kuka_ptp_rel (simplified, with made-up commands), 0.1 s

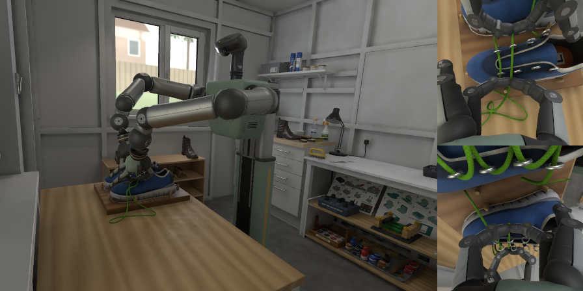R joints 104 21 -121 88 -54 31 -8, 527 -55 888, -22 27 -94, -95 15 27, 0, tips 0 -8 130, 23 79 145, 0 5 131, -23 86 142. L joints 88 32 -101 87 -53 24 136, 551 26 885, -14 -55 -82, -97 25 -1, 0, tips 0 9 129, 23 -96 134, 0 -5 132, -23 -96 135. Torso joints 713. Base. Camera 876 1026 1216, -58 -80 -17, -82 58 5

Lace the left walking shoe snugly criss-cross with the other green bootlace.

R: PTP_REL {A1 1.61, A2 -0.67, A3 -1.01, A4 0.24, A5 -1.84, A6 1.14, A7 -1.42}
L: PTP_REL {A1 0.00, A2 0.03, A3 0.01, A4 0.05, A5 0.00, A6 -0.02, A7 0.01}
